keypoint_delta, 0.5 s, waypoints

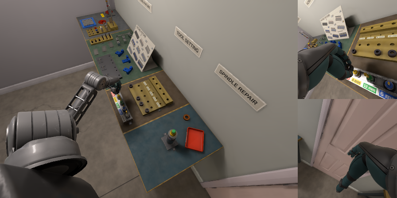R 345 298 -346, 0 100 0, 89 0 45, 96, tips 15 -12 123, 21 106 124, 4 106 125, -13 107 122. L -199 668 516, 0 100 0, -31 0 -95, 18, tips 15 -29 124, 24 -63 125, 7 -62 126, -10 -43 56. Base. Head 63 56. Camera 782, 0 83 56, 100 0 0

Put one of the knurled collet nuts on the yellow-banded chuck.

R500500500 L500514500504500514495501486t501486496i499506498m500508497r500500500 B500500500
